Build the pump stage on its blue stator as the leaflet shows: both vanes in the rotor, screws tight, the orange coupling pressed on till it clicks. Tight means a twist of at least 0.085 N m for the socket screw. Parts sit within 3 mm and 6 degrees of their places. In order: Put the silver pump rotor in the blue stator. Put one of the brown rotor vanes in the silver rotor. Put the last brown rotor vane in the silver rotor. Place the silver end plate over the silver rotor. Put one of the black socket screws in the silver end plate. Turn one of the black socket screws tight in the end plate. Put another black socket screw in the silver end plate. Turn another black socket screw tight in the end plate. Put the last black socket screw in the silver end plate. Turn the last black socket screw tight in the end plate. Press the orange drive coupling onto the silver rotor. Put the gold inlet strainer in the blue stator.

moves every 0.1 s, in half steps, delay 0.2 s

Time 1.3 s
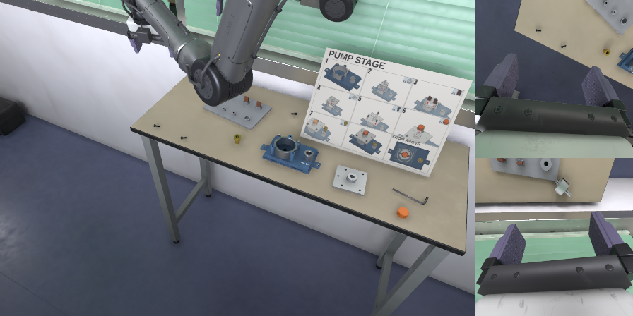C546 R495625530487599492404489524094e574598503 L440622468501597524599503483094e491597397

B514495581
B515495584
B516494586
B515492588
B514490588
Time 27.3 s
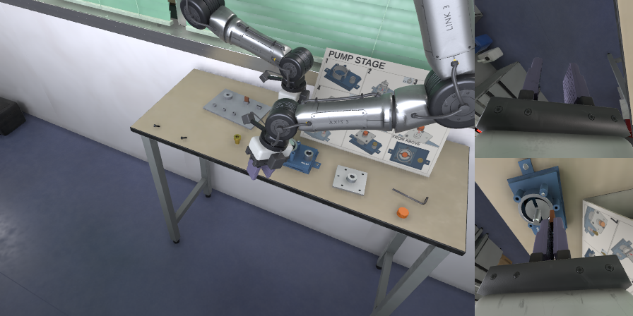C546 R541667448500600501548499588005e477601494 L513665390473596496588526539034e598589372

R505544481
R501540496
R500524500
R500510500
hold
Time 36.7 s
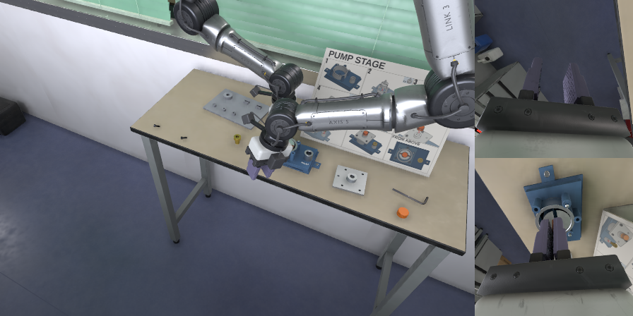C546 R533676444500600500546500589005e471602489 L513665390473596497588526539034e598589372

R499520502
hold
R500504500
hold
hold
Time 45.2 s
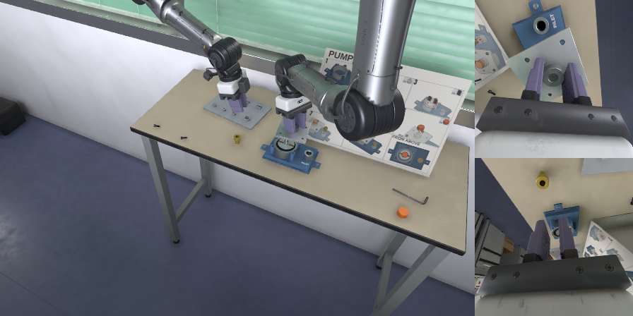C546 R502665458523597490546498589017e433589510 L543669438514596476416499446029e560601374

L499514502
L500504500500500500500
L500498500
hold
hold
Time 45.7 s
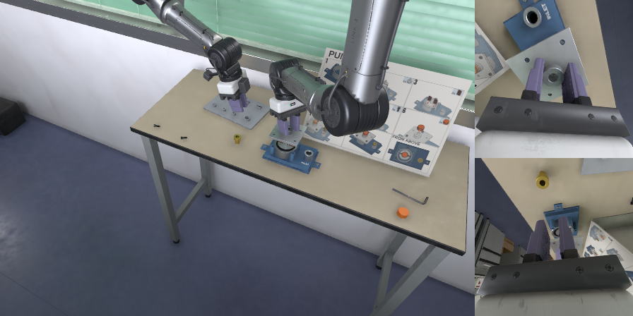C546 R502665458523597490546498589017e433589510 L540673440513596474411500455029e556602378

L500504500
L500508500499500502500
L500514500e493500504
L502520501
L500526500
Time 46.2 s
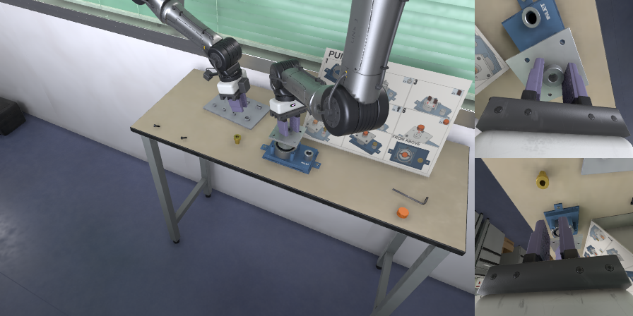C546 R502665458523597490546498589017e433589510 L540674439512596473411499455029e556602378

L500530500
L500524500
L500516500
hold
L500502500
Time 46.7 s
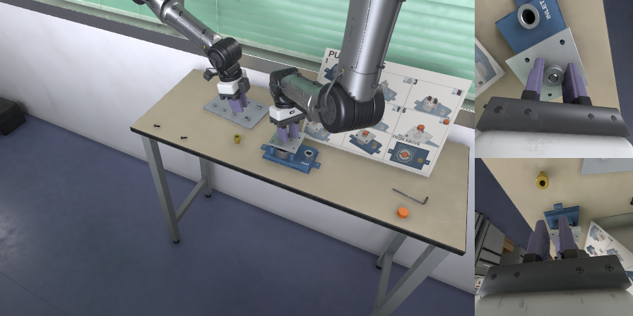C546 R502665458523597490546498589017e433589510 L540680439512596473411499455029e555602380

hold
hold
L500500500498500501500
hold
L500504500498500499500
L500508500
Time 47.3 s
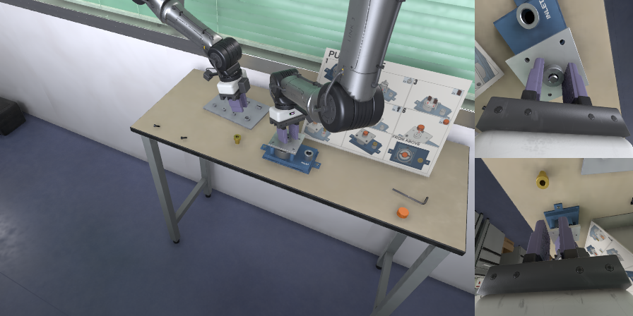C546 R502665458523597490546498589017e433589510 L540681439512595473411498455029e555602381

L500512500
L500512500
L500508500
hold
hold
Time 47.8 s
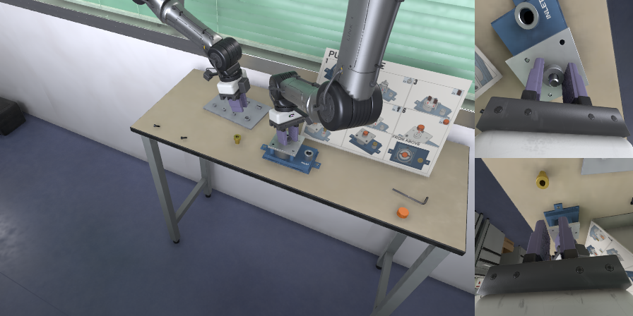C546 R502665458523597490546498589017e433589510 L540683439513595472411499455029e554602382

R500500500500500500503 L500504500499500502517
hold
hold
hold
hold
hold
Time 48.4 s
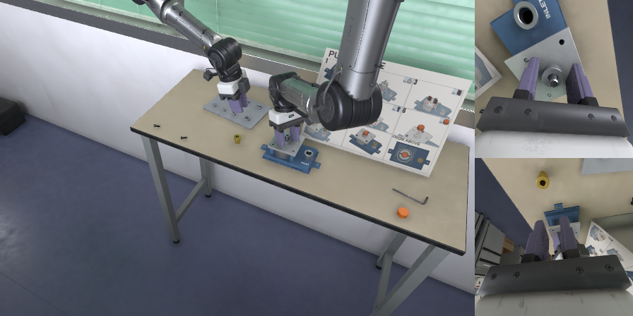C546 R502665458523597490546498589020e433589510 L540684439512595473411498455045e554602382

R499500502501502498500 L502498501502500501500
R489506501504516499500 L501484504517500507500
R477514502510534501500 L498464508536500514500
R464524502515556500500 L498440508556498522500e530476398
R453532504519574499500 L495422511570498526500
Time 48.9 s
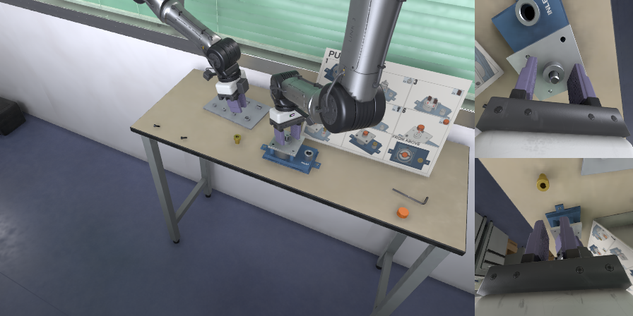C546 R501666458523597490553496585020e433589511 L540682440509598480411499455046e555602380

R449534504520582502500 L494424513566500525500
R447534504520584502500 L497440512553500519500
R448534506518584503500 L498468508530500511500
R445534505516584502500
R446534506513584504500
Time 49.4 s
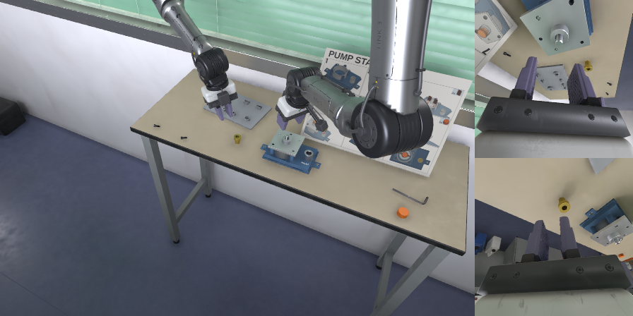C546 R489674459517598493594486533020e438587518 L539665443491595529411506455046e564594356

R446534506513584504500e530500512
R449534504513584504500 L500500500
R448532502511584505500
R447532504511584505500
R446534506509584507500
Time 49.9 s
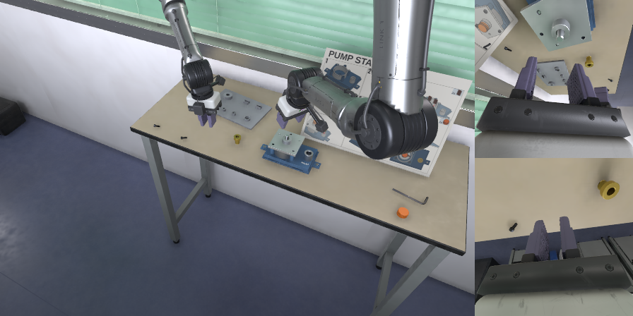C546 R475683460510599496590490458020e446587522 L539665443490595531411506455046e565593355

R447534504509584507500
R451532505506582508500
R458526503504570507500e536512489
R468520504503552505500e524508490
R481510501501526502500
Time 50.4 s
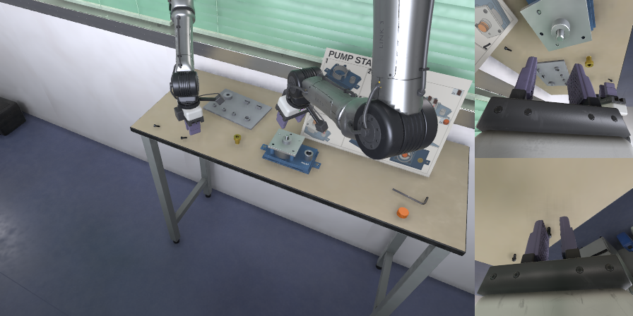C546 R462691461502600499538498408020e459589522 L539665443491595531411506455046e565593355

hold
R500500500
hold
R500502500
R502514501502500501500
R502526501
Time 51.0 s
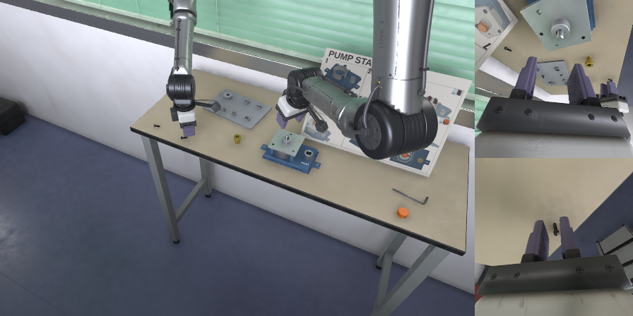C546 R459693462501600500522499403020e462590521 L539665443490595531411506455046e565593355

R502530501
R501526502499500502500
R500516500
hold
R498500499
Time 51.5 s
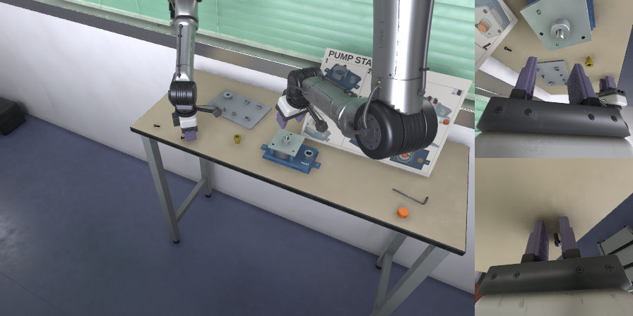C546 R459699462500600500522500403020e463592517 L539665443490595531411506455046e565593355

hold
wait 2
R500500500500498500480 L500500500500500500473
hold
R500500500500500500500
hold
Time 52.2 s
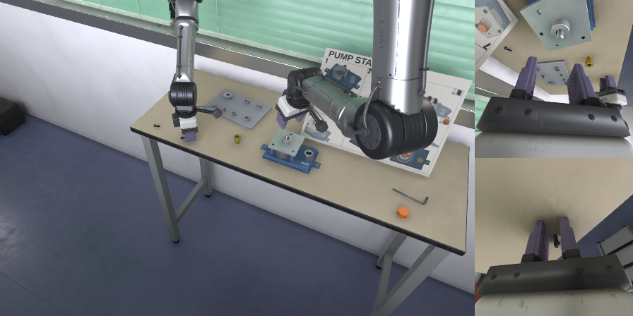C546 R459699462500600500523500403020e463593517 L539665443490595531411506455046e565593355

hold
hold
hold
hold
R500494500
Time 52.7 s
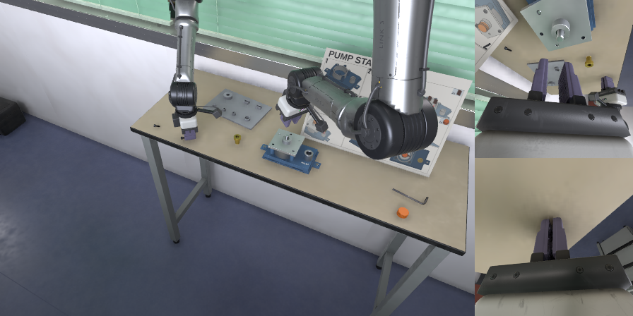C546 R459699462500600500523500403003e463593517 L539665443490595531411506455019e565593355

R502486499498496501500
R507474491493488504500
R514462481485474508500
R523454471477460514500
R529450462469446522500
R535452456465440530500
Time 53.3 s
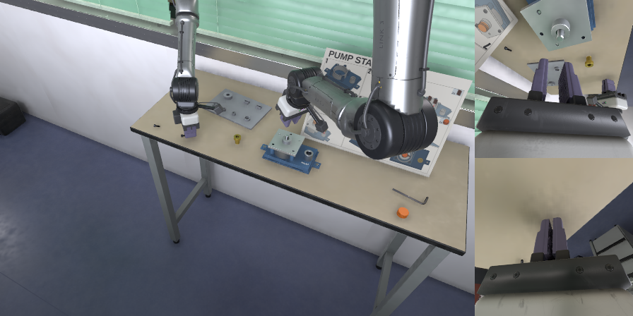C546 R460694460497600495531496405003e463591520 L539665443490595531411506455019e565593355

R539452451465436536500
R539452451466438540500e528488518 L489496495501494502500
R538450452469440545500 L466490486505482504500
R537450450472442550500 L434482475513466506500
R539450451472444555500 L406474464519450507500e513486477
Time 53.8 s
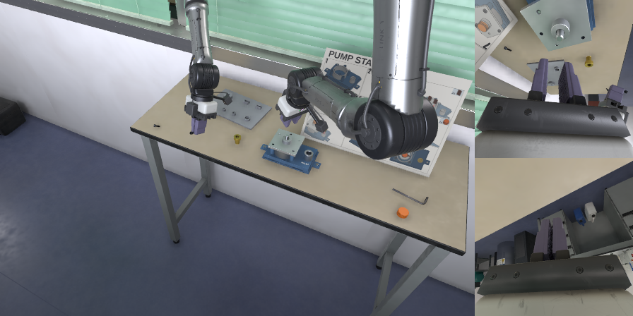C546 R469682449482591462576488437003e467586527 L538665443490594531411505454019e565593354

R538450452475448560500e544496500 L390468457525442507500
R538448454476452564500e518502495 L382466455528440506500
R534448453478458564500e497510487 L382466455531442507500
R532452459481466561500 L382466455534444505500
R528462468484474551500 L395470458534450505500
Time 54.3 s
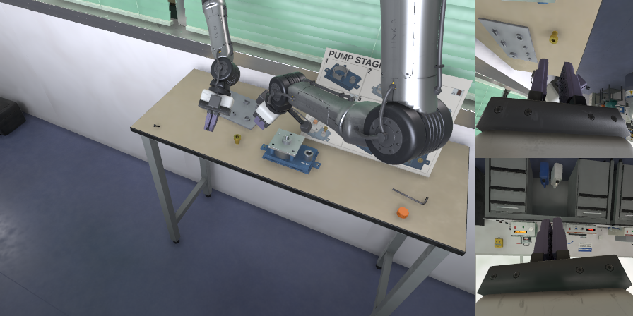C546 R479669437469566431595523479003e478585528 L515658434470587539437513423019e568590349

R519472476488482536500 L417474469528462504500
R512484487494490521500 L451484482518476503500
R505492495497496510500 L477492492
L496500499502496501500
L500500500
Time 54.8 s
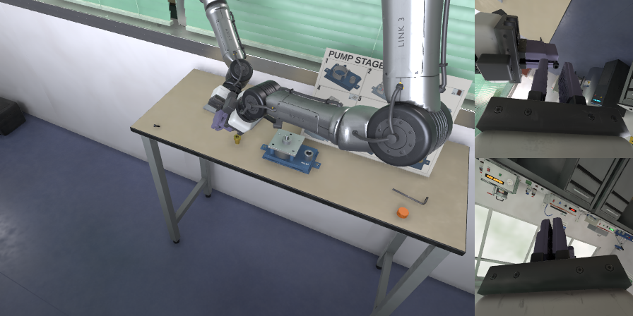C546 R485660429464543418583556493003e477587525 L492651424452576544469532411019e568590349

hold
L498502501
L495508503499500502500
L492514506
L491516510499498502500
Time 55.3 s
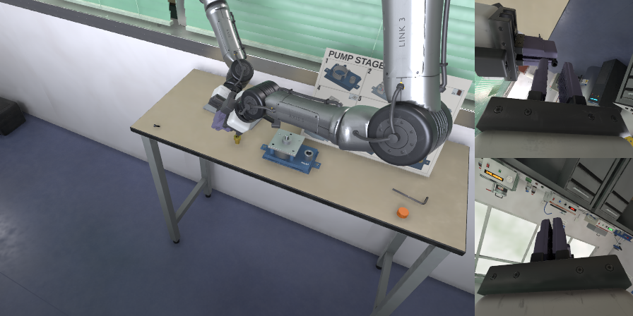C546 R485660429464543417582557493003e476587525 L491651424451575544470533410019e568590349

L491516510499498502500
L494512507
L495506503
hold
hold
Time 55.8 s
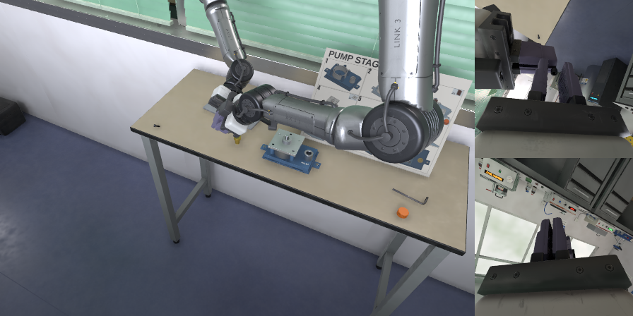C546 R485660429464543417582557493003e476587525 L489655426449574543471532410019e567592353

hold
L500500500500500500481
hold
hold
hold
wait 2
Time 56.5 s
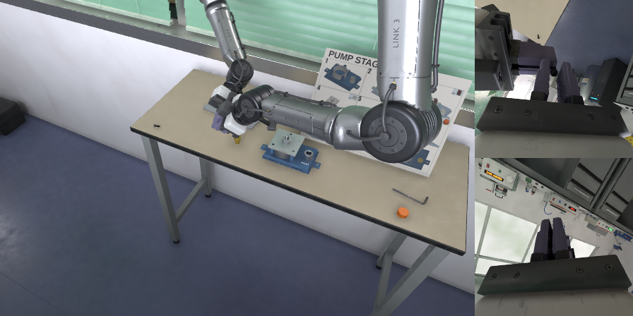C546 R485660429464543417582557493003e476587525 L488655426449574543471532410011e567592353

hold
hold
hold
hold
R501500498500500500517
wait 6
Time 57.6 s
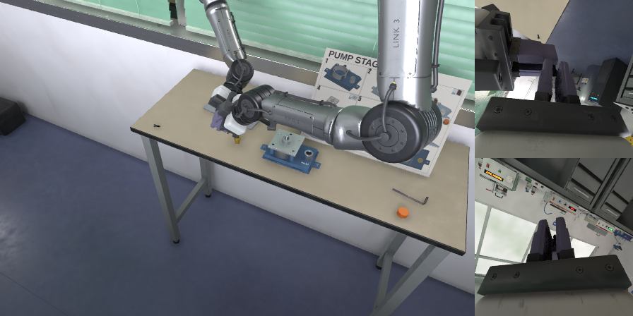C546 R485660429464543417582557493015e476587524 L488655426449574543471532410009e567592353

hold
R503496511 L505494495
R512486530 L513482489
R509486536509500496500 L520484489502494494500
R489498518522500487500 L523500498504484485500
R471510498530498483500e542478520 L523514506506476479500
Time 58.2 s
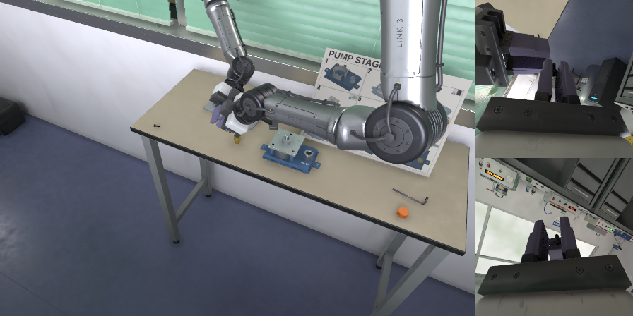C546 R487658433464543417582557494020e476586526 L490653425449575543471532410009e568591352

R468512495530498483500e555482511 L520516510508474479500e520510526
R473510499527498485500e541488503 L521514508508476479500e518508526
R474506495525498486500e501500498 L519514505505478481500e518506526
R472508494525498486500e452514495 L519514507505478481500e519506528
R472510496527498485500 L519516507505476481500e519508530
